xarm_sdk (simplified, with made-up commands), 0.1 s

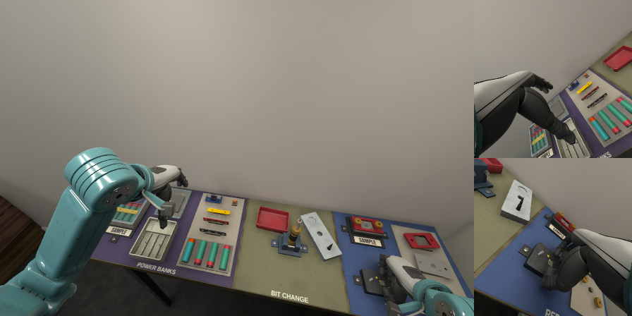R 358 -330 815, 0 0 -100, 100 -10 0, 15, tips 17 26 107, 17 68 108, 7 43 74. L 386 214 1002, -1 0 -100, -100 0 1, 96, tips 15 12 123, 21 -106 124, 4 -106 125. Base. Camera 135 15 1412, 72 13 -69, 18 -98 0
right.set_servo_cartesian([358.4, -329.9, 814.7, 179.8, 0.0, 84.4])
right.set_gripper_position(129)
right.move_thumb(17.1, 26.2, 106.8)
right.move_index(17.1, 68.4, 107.6)
right.move_middle(6.5, 43.1, 73.9)
left.set_servo_cartesian([386.2, 214.2, 1002.0, 179.5, -0.1, -90.0])
left.set_gripper_position(850)
left.move_thumb(15.2, 12.0, 123.1)
left.move_index(21.2, -105.7, 124.2)
left.move_middle(4.1, -106.2, 125.3)
base.move(0.0, 0.0, 0.0)

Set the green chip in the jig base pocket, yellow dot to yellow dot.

right.set_servo_cartesian([358.6, -331.9, 823.2, 180.0, 0.0, 84.4])
right.set_gripper_position(281)
right.move_thumb(16.4, 15.5, 106.4)
right.move_index(15.0, 83.1, 108.1)
right.move_middle(6.5, 43.2, 74.0)
left.set_servo_cartesian([386.5, 214.0, 1002.1, 179.5, -0.1, -90.0])
base.move(-0.1, -0.1, 0.0)
